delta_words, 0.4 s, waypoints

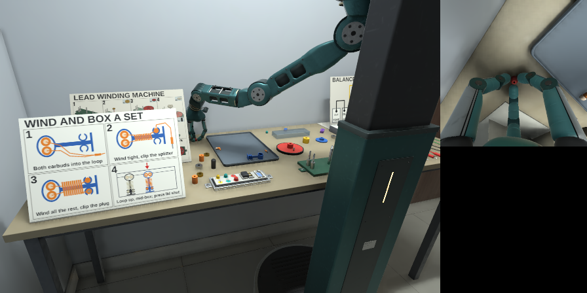R -115 452 1137, 0 100 0, 48 0 -88, 16, tips 0 -16 153, 15 9 152, -13 8 153. Base. Camera 468, 0 40 92, 100 -1 0

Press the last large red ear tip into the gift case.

R right 0 tipaway 0 close 16t500504499i496498500m505497500 B500500500
